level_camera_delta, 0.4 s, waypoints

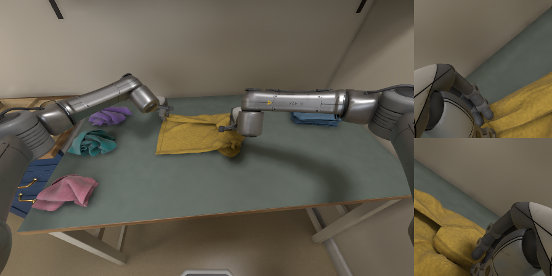R 119 519 568, 0 95 30, 1 -30 95, 4, tips 17 41 134, 25 62 135, 6 61 135, -11 61 131. L -205 538 662, 0 99 15, -1 15 -99, 11, tips 16 -38 134, 25 -64 135, 6 -65 135, -11 -65 131. Base. Head 0 46. Camera 1346, 0 72 69, 100 0 0

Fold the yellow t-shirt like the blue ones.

R500498494500500500509t499494501i499503500m500504501r500504500 L501502491500500500509t499505501i500496500m500496500r500496500 B500500500
